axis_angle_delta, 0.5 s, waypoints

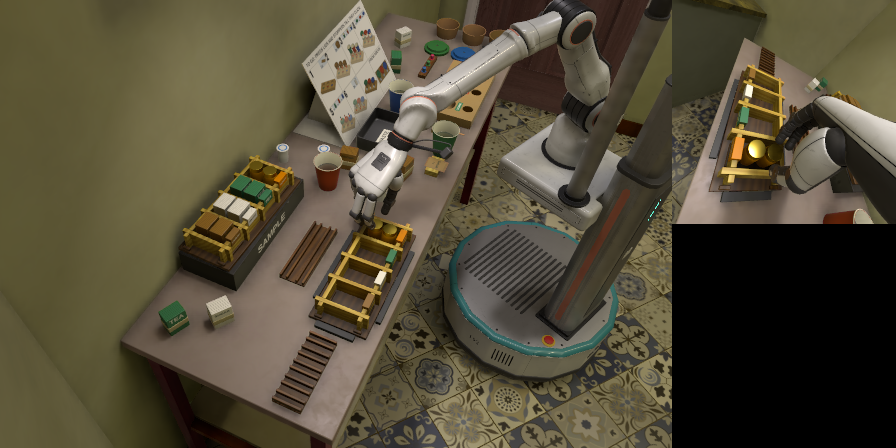R 199 695 99, 1 -1 -100, -3 100 -1, 39, tips 21 37 176, 34 97 178, 8 97 178, -14 56 85, -31 59 77. Base. Camera -486 1440 1188, 50 -44 -75, -65 -76 1

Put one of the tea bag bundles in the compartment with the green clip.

position: 12.7 -14.1 2.0; rotation: 0.00 0.05 -1.00 10.4; gripper: 4.6; thumb: 0.0 -0.3 0.0; index: 0.0 0.3 0.0; middle: 0.0 0.3 0.0; ring: 0.0 0.1 0.9; little: 0.1 -0.3 0.8
base: 0.0 0.0 0.0
